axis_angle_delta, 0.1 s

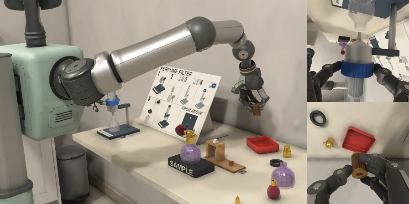R 733 -348 186, 35 0 -94, 0 100 0, 22, tips 0 -18 144, 23 11 145, 0 21 147, -23 10 145. L 498 259 153, 15 -91 -38, 99 16 0, 52, tips 0 35 144, 23 -83 143, 0 -35 147, -23 -85 143. Base. Camera -535 -1236 625, 63 73 -26, 75 -66 -5

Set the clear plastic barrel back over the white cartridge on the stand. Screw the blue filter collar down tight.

right position: 0.1 0.0 -0.3; gripper: 0.7; thumb: 0.0 0.7 -0.2; index: 0.0 0.1 0.0; middle: 0.0 -1.4 -0.4; ring: 0.0 0.0 0.0
left position: -0.1 0.0 0.0; rotation: -0.01 -0.30 -0.95 0.4; gripper: 3.7; thumb: 0.0 -0.8 -0.1; index: 0.0 -0.1 0.0; middle: 0.0 1.3 -0.2; ring: 0.0 -0.2 -0.1
base: 0.0 0.0 0.0
